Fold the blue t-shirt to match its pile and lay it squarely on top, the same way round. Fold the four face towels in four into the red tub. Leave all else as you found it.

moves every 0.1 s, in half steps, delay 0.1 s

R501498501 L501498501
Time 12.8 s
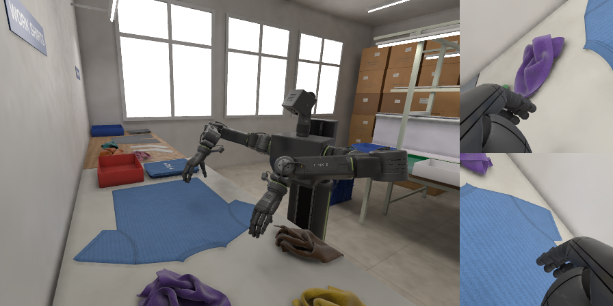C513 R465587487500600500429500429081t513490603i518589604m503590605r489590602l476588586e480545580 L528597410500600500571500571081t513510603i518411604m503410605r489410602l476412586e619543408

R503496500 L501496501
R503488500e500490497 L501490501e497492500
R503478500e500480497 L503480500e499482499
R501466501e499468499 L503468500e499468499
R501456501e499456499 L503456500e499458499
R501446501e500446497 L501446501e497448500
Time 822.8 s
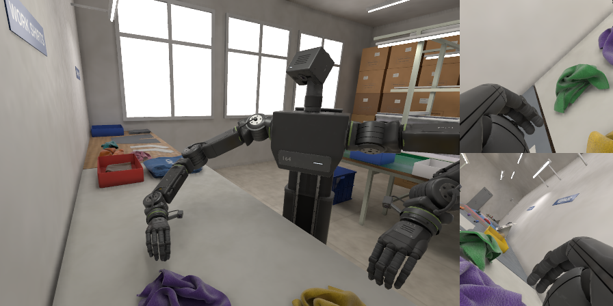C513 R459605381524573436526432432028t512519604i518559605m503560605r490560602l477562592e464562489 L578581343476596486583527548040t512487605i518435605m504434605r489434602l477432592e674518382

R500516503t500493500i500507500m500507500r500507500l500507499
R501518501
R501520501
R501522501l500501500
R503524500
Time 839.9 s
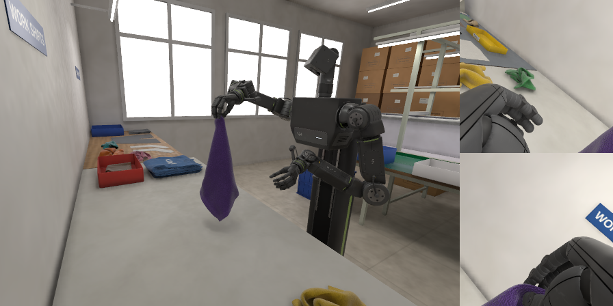C513 R492515462466586463442450436001t513536603i519550606m504549605r490543602l477545592e511487568 L547575461408537493492500600045t513490605i518432605m503432605r489432602l476429592e650587462

hold
hold
hold
hold
hold
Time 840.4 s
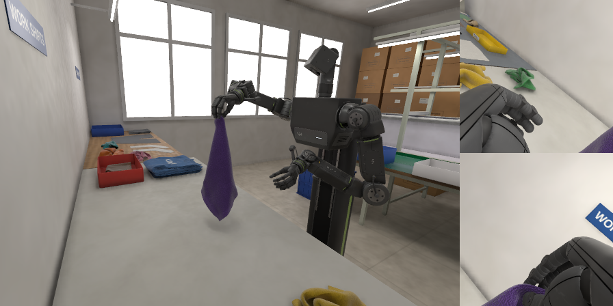C513 R492515462466586463442450436001t513536603i519550606m504549605r490543602l477545592e511487568 L547575461408537493492500600045t513490605i518432605m503432605r489432602l476429592e650587462

hold
hold
hold
hold
hold
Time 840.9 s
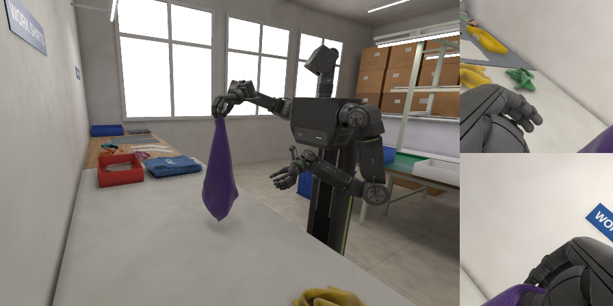C513 R492515462466586463442450436001t513536603i519550606m504549605r490543602l477545592e511487568 L547575461408537493492500600045t513490605i518432605m503432605r489432602l476429592e650587462

hold
hold
hold
hold
hold
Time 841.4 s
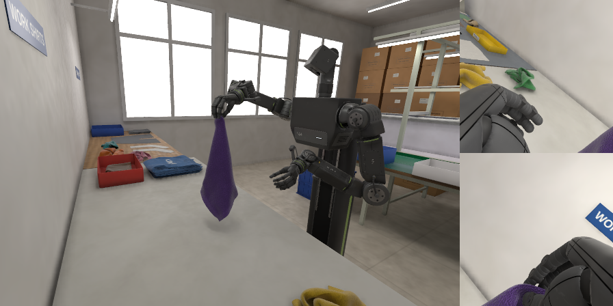C513 R492515462466586463442450436001t513536603i519550606m504549605r490543602l477545592e511487568 L547575461408537493492500600045t513490605i518432605m503432605r489432602l476429592e650587462

hold
hold
hold
hold
hold
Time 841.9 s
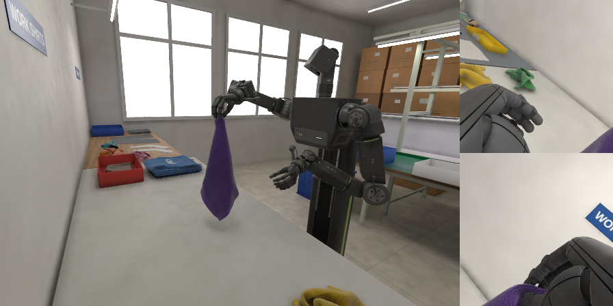C513 R492515462466586463442450436001t513536603i519550606m504549605r490543602l477545592e511487568 L547575461408537493492500600045t513490605i518432605m503432605r489432602l476429592e650587462

hold
hold
hold
hold
hold
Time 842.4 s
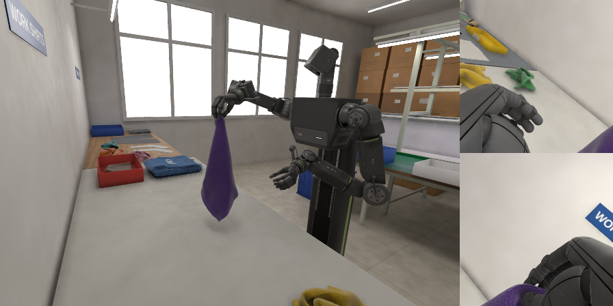C513 R492515462466586463442450436001t513536603i519550606m504549605r490543602l477545592e511487568 L547575461408537493492500600045t513490605i518432605m503432605r489432602l476429592e650587462

hold
hold
hold
hold
hold
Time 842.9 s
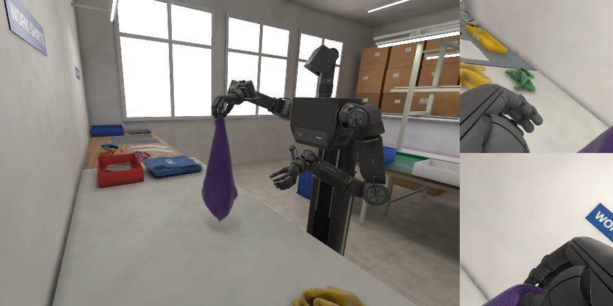C513 R492515462466586463442450436001t513536603i519550606m504549605r490543602l477545592e511487568 L547575461408537493492500600045t513490605i518432605m503432605r489432602l476429592e650587462

hold
hold
hold
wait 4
R504484498497506503500 L497498486502504504500e510498501
R506470494493510507500 L491498472502506510500i500499500r500499500e517496500
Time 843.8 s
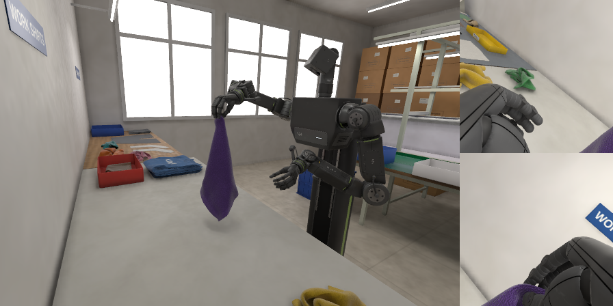C513 R492515462465586463442449437001t513536603i519550606m504549605r490543602l477545592e511487568 L547575461407537493493500600045t513490605i518432605m503432605r489432602l476429592e650587462

R508456491492512511500 L485498461502510513500e523494500
R508452489490514513500 L485498458502510516500t500501500e523494497
R507450490490514513500 L486498456502512516500e518492484
R507452490490514513500 L486498456500512517500m500499500r500499500l500499500e513490469
R505452491489514514500 L484498456499512516500e509488459
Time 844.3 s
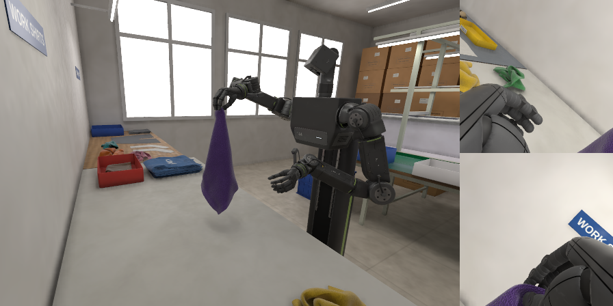C513 R492506460455581461441441446001t513536603i519550606m504549606r490543602l477545592e512483564 L543575453404528501500499600046t513490605i518431605m503431605r489431602l476429592e655586460

R507452490489514514500 L484498456499510516500i500499500e505486455
R507452490489514514500 L484496456502510516500e503486456
R508454491490514513500 L484496456502510516500t500501500
R508452491490514513500 L485496458502512516500
R507452493490516513500e518470473 L484498459500512514500m500499500r500499500
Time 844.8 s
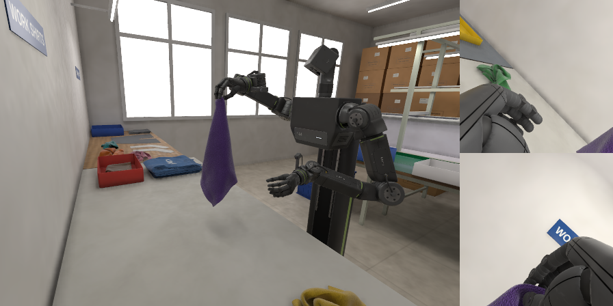C513 R493495457443572461442431457001t513536603i519550606m504550606r490543602l477545592e514480560 L539574443402516509509499600048t513491605i518431605m503431605r489430602l476428592e656583451

R505452491489516514500e526458473 L484498456500512514500
R505452491489514514500e533448474 L482498458500512514500t500501500i500499500l501499500e497494483
R507452490489514514500e536446474 L484496456502512516500e497502500
R507452490490514513500e540448472 L484496459502510516500m500499500e493508516
R507452493490514513500e542450471 L484498459502510516500e489512520
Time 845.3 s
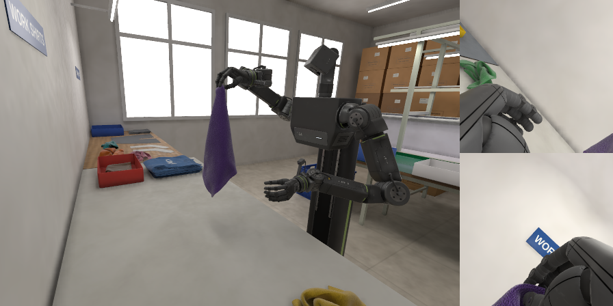C513 R493486455434564462445423467001t512537602i519550606m504550606r490543602l477545592e520470554 L535574435402506517517499599049t513492605i518430605m503430605r489429602l477427592e656582448

R507456493490514513500e542454474 L485498461500510514500e485512522
R504468496493510510500e531466480 L489498471e488508516
L495498485500504506500
R501492501
hold
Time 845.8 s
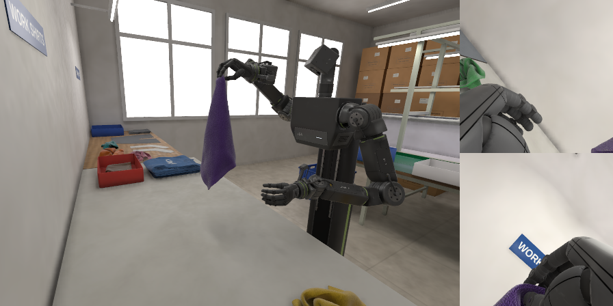C513 R493480454428559464447419474001t512537602i519550606m504550606r490543602l477545592e526464551 L533573430402500522522500598050t513492605i518430605m503429605r489429602l477427592e654584451

hold
hold
R503498503
hold
L500498503
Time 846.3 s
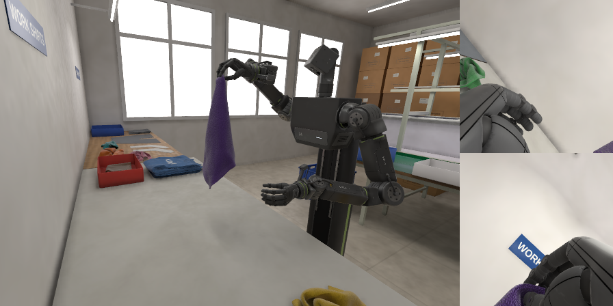C513 R494480454428559464447419474001t512537602i519550606m504550606r490543602l477545592e526464551 L533573430402500522522500598050t513492605i518430605m503429605r489429602l477427592e654584451

hold
hold
L502498504
hold
hold
hold
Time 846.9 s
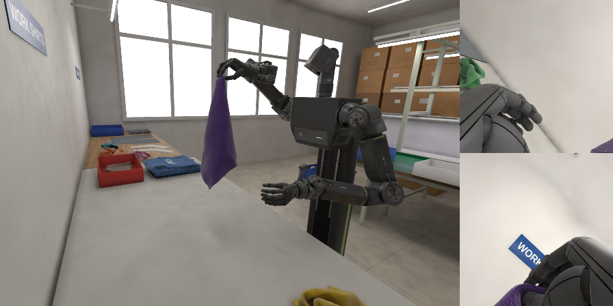C513 R494480454428559464447419474001t512537602i519550606m504550606r490543602l477545592e526464551 L533573430402500522522500598050t513492605i518430605m503429605r489429602l477427592e654584451

hold
hold
hold
hold
hold
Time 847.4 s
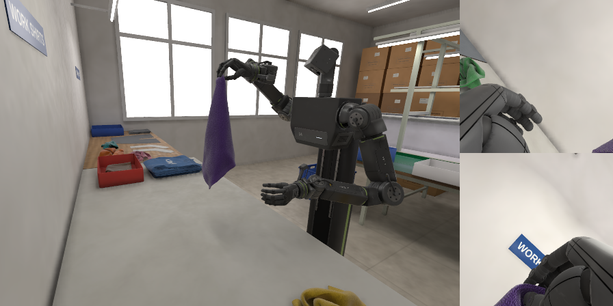C513 R494480454428559464447419474001t512537602i519550606m504550606r490543602l477545592e526464551 L533573430402500522522500598050t513492605i518430605m503429605r489429602l477427592e654584451

hold
hold
hold
hold
hold
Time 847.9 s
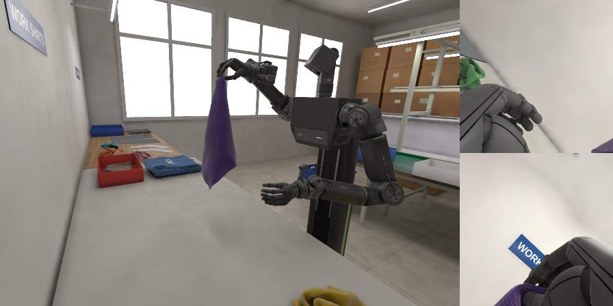C513 R494480454428559464447419474001t512537602i519550606m504550606r490543602l477545592e526464551 L533573430402500522522500598050t513492605i518430605m503429605r489429602l477427592e654584451

hold
hold
R503498506500494500500 L494502500502506504500
R506498506500488500500e502494518 L489506497504510510500
R506498508500484500500e503490525 L484508496507514513500e479512519
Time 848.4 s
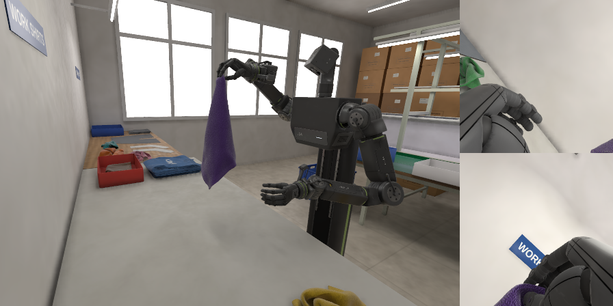C513 R494480454429559462448419472001t512537602i519550606m504550606r490543602l477545592e526463552 L532573430403498524524500597050t513492605i518430605m503429605r489429602l477427592e653584452

R507498510500484500500e506488528 L483510498509516514500
R507498510500482500500e499494530 L483510498509516514500m500501500
R509498508500482500500 L482512496507516515500l500501500
R507498507500482500500 L483512495507516515500t500499500i500501500
R507500507500482500500 L482512496507516515500
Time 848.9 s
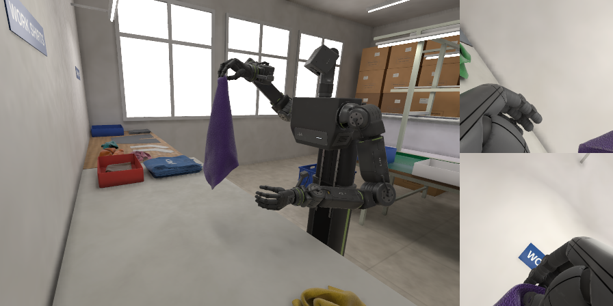C513 R495480455434559453452419465001t512537602i519550606m504550606r490543602l477545592e526462558 L528576429408485535536497593049t513492605i518430605m503430605r489429602l477428592e648587456

R506498508500482500500 L483512495507516513500
R507498510500482500500 L482510496507516513500t500501500r500501500e470502496
R507498510499482499500 L483510495509516514500t500499500e470502491
R509498508499482499500 L483510498509516514500t500501500e467502491
R507500507500482500500 L482510496507516515500t500499500m500501500
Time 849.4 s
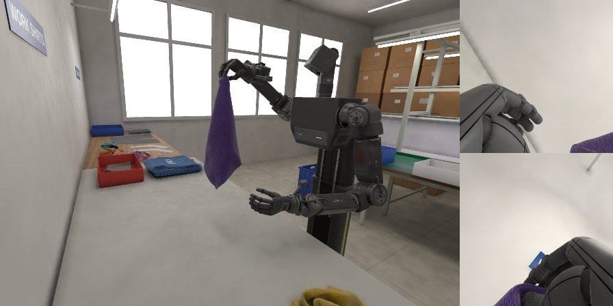C513 R496480456440559446456419460001t513537602i519550606m504550606r490543602l477545592e524464564 L524578428414475544546496589049t513491605i518430605m503430605r489430602l477428592e642587456

R507500507500482500500 L482510496507516515500t500500499m500501500
R507498507499482501500 L483510495507516515500t500495500i500503500
R507498507499482501500 L483510495509516514500t500499500i500501500
R507498507500482500500e493510524 L482510496509516514500
R507498507500482500500e493508524 L482510496507516513500r500501500l500501500
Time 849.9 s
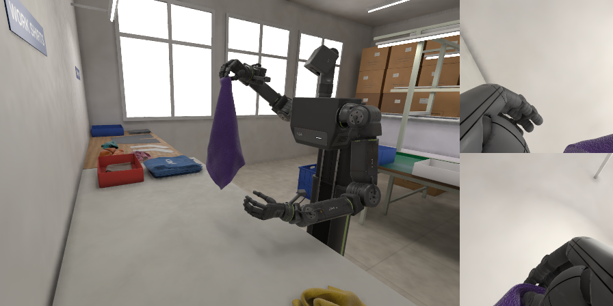C513 R498480456447559439462419455001t513537602i519550606m504550606r490543602l477545592e522467569 L521580427422463551556496583045t513489605i518432605m503431605r489430602l477428592e634587455

R507498507500482500500e493510524 L483510498507518513500
R507498507500482500500e492512523 L483510498506516514500m500501500
R507498507500482500500e492514523 L482510496507516515500
R507498507500482500500e492514520 L482510496507516515500
R506500508500482500500e492516520 L482510496509516514500e449484476
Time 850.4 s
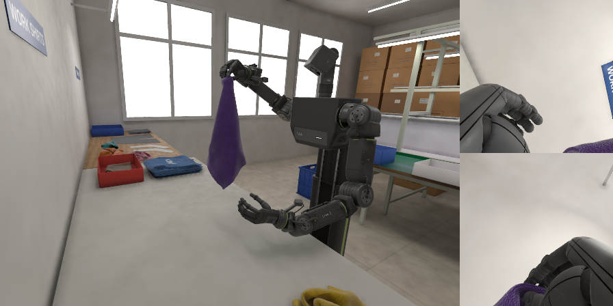C513 R499480457455559433468419451000t513537602i519550606m504550606r490543602l477545592e520469574 L517582427433453558566499575046t513490605i518432605m503432605r489431602l477429592e625586452

R507500507500482500500e492514517 L483510498507516513500e451482473
L489506497506512508500
hold
L500500500
hold
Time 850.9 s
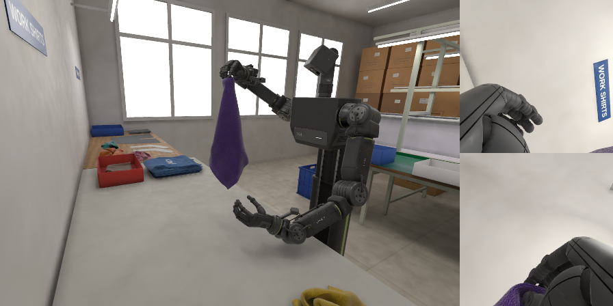C513 R500480458461559429472419448000t513537602i519550606m504549606r490543602l477545592e520470576 L515583426441447561572500570046t513490605i518432605m503432605r489431602l477429592e619583449

hold
hold
hold
hold
hold
hold
